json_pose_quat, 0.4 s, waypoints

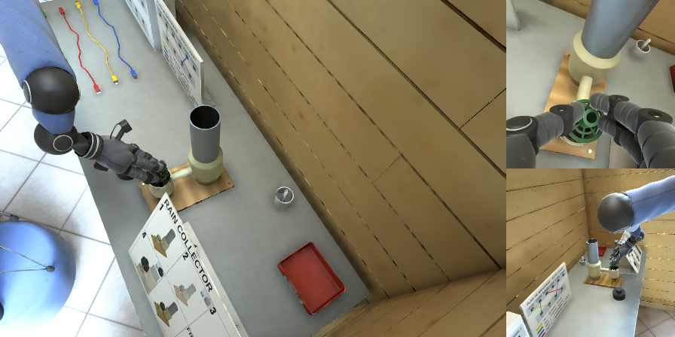R 487 -635 196, 46 -44 -77, -42 -87 25, 10, tips 0 -19 177, 15 8 177, -15 19 178. Base. Camera 178 -982 971, 49 12 -87, 43 -89 12
{"arm": {"position": [0.487, -0.635, 0.196], "rotation": [0.187, 0.925, -0.172, 0.281], "gripper": 0.010, "thumb": [0.000, -0.019, 0.177], "index": [0.015, 0.008, 0.177], "middle": [-0.015, 0.019, 0.178]}, "base": [0.000, 0.000, 0.000]}

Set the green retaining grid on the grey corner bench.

{"arm": {"position": [0.533, -0.601, 0.199], "gripper": 0.006, "thumb": [0.000, -0.017, 0.176], "index": [0.015, 0.009, 0.178], "middle": [-0.015, 0.017, 0.177]}}
